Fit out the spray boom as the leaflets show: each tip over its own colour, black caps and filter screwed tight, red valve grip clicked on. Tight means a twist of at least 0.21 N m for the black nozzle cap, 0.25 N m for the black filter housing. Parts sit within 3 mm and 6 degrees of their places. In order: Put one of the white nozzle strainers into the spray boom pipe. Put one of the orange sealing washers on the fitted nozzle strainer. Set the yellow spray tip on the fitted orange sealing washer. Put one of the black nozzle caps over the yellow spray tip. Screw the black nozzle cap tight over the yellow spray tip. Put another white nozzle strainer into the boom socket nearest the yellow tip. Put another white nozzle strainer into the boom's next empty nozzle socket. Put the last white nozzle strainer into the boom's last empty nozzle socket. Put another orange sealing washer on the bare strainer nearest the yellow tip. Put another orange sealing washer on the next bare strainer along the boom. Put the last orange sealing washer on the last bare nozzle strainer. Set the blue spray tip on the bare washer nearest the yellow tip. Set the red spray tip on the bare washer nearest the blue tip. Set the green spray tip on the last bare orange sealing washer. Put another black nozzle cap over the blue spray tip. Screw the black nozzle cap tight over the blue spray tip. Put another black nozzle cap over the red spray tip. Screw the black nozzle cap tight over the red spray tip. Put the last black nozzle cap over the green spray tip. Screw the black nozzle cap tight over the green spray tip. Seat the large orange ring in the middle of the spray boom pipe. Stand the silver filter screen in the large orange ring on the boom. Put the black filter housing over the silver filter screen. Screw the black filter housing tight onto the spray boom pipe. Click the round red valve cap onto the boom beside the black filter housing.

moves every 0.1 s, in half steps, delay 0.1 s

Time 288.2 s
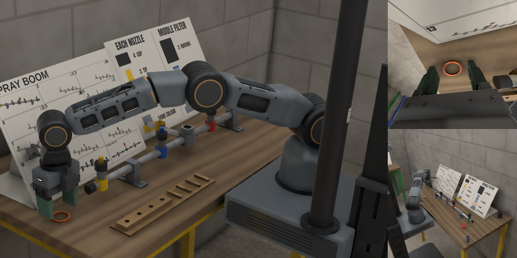C524 R439698568500600500559500581062e517629593

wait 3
R505506496
R509514489
R509520489
R506520495
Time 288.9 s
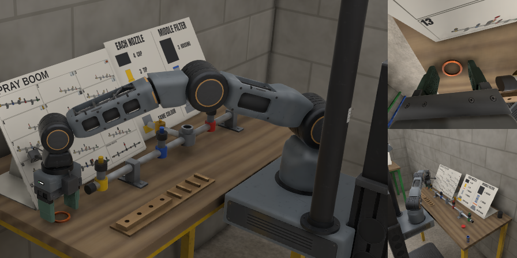C524 R440700567500600500559500581062e518628592

hold
R500504500
hold
hold
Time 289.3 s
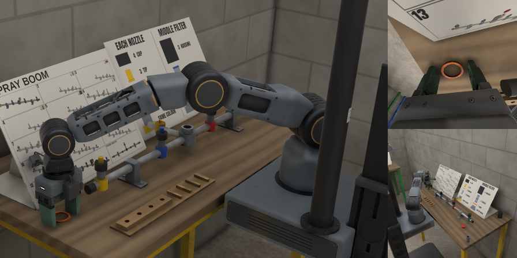C524 R441702566500600500559500581062e518629592

hold
R501500502500500500478
hold
hold
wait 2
